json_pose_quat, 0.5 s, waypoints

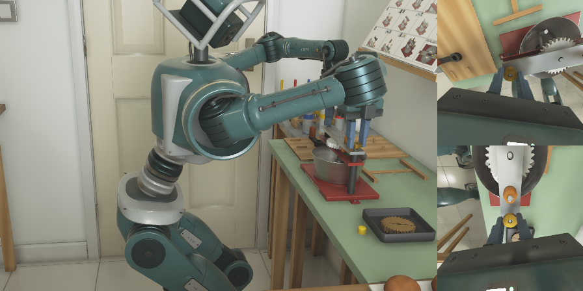R 425 -118 159, 0 0 -100, 98 19 0, 27. L 431 92 160, 0 0 -100, -49 -87 0, 27. Base. Camera -144 -1285 579, 16 93 -33, 99 -17 1
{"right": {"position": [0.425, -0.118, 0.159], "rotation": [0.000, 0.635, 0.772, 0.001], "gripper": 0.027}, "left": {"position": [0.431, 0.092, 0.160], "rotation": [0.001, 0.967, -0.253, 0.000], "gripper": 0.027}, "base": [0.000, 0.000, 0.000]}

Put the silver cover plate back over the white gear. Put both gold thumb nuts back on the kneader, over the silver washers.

{"right": {"position": [0.425, -0.117, 0.157], "rotation": [-0.004, 0.719, 0.695, 0.001], "gripper": 0.037}, "left": {"position": [0.432, 0.093, 0.158], "rotation": [0.001, 0.932, -0.362, 0.000], "gripper": 0.037}}
